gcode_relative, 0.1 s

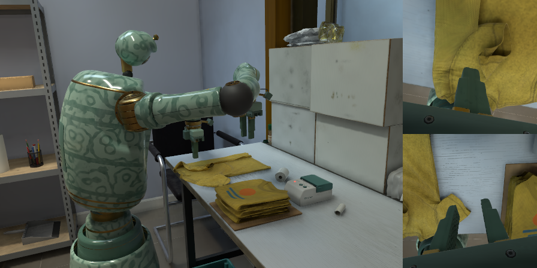R 503 -219 943, 0 1 -100, 17 -99 -1, 31. L 385 26 816, 0 0 -100, -1 -100 0, 0. Base. Camera -53 -1219 1228, 34 91 -24, 93 -37 -6

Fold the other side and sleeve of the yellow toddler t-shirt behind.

T2 G91 G1 X2.2 Y1.1 Z-9.4 A0.0 B0.0 C0.0 S0.1
